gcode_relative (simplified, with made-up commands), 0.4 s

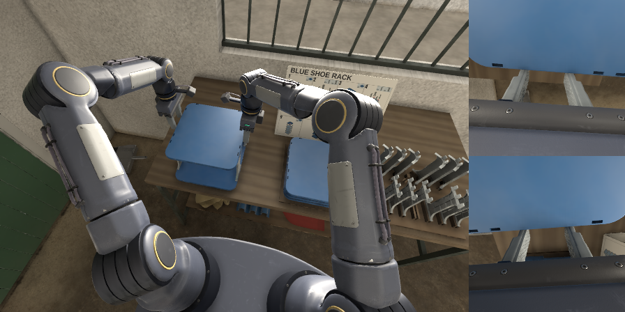R 563 85 181, -2 3 -100, 100 0 -2, 50. L 562 361 184, -1 -4 -100, -100 -1 2, 50. Base. Camera 43 17 835, 53 12 -84, 22 -98 0

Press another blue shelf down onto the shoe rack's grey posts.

T1 G91 G1 X0.2 Y0.2 Z-5.3 A0.0 B0.0 C0.0 S50.2
T2 G91 G1 X0.3 Y0.2 Z-5.7 A0.0 B0.0 C0.0 S50.2
